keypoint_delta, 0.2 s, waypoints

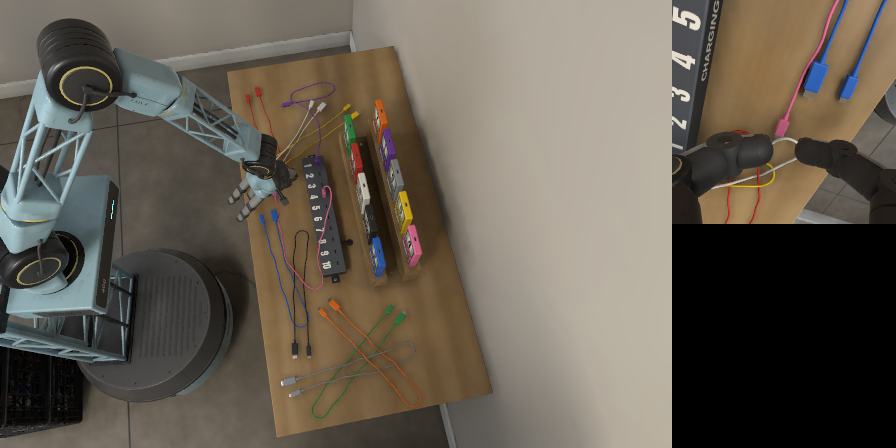R -188 1343 610, 0 100 10, -87 5 -49, 17, tips 0 -21 158, 30 125 157, 0 19 160, -30 125 157. Base. Camera 1420, 0 94 35, 100 0 0

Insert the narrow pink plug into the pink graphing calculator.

R510515501481502497470494498t500500500i500500500m500500500 B500500500
